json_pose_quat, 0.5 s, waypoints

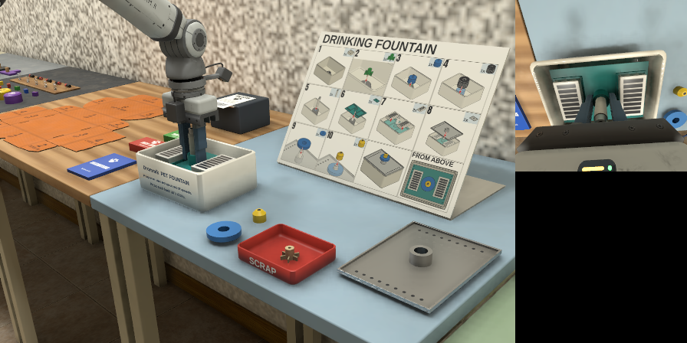R 633 252 73, -1 0 -100, 19 -98 0, 29. Camera 150 -690 444, 52 77 -37, 82 -57 -6
{"arm": {"position": [0.633, 0.252, 0.073], "rotation": [0.001, 0.995, 0.097, -0.003], "gripper": 0.029}}

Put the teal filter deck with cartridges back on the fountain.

{"arm": {"position": [0.633, 0.252, 0.071], "rotation": [0.001, 0.995, 0.097, -0.005], "gripper": 0.040}}
